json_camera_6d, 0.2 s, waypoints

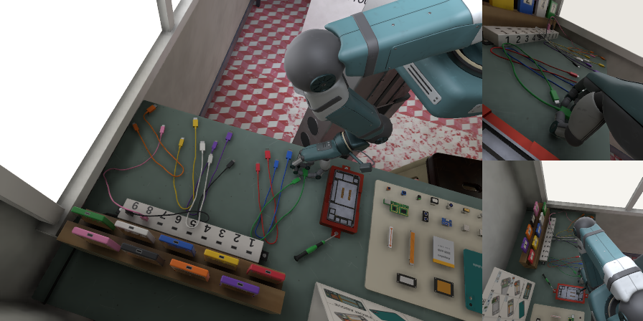R 183 46 891, -22 70 68, -97 -24 -6, 4, tips 19 33 105, 18 60 108, 6 43 69. Base. Camera 1599, 7 -45 -89
{"arm": {"position": [0.183, 0.046, 0.891], "rotation": [-0.126, 0.674, -0.728, -0.968, -0.244, -0.059], "gripper": 0.004, "thumb": [0.019, 0.033, 0.105], "index": [0.018, 0.060, 0.108], "middle": [0.006, 0.043, 0.069]}, "base": [0.000, 0.000, 0.000]}

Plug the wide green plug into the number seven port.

{"arm": {"position": [0.185, 0.039, 0.897], "rotation": [-0.159, 0.667, -0.728, -0.960, -0.276, -0.042], "gripper": 0.003, "thumb": [0.017, 0.032, 0.106], "index": [0.018, 0.058, 0.107], "middle": [0.006, 0.043, 0.069]}, "base": [0.000, 0.000, 0.000]}
